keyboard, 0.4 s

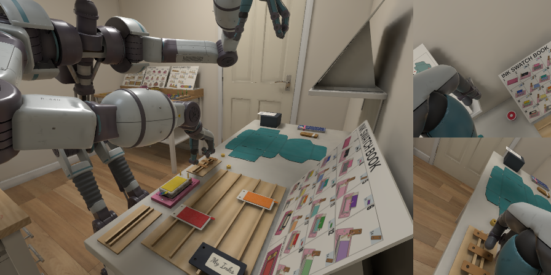R -25 373 720, -1 100 0, 61 1 79, 34, tips 24 21 138, 23 95 140, 9 54 93. L 168 -84 717, 0 100 0, -84 0 54, 119, tips 22 14 152, 30 -130 154, 6 -130 154. Base. Camera 412, -1 36 93, 100 2 0

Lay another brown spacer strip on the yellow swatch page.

R> d2 f4 l1 x7 thumb 0 5 -5 index 1 -5 -6
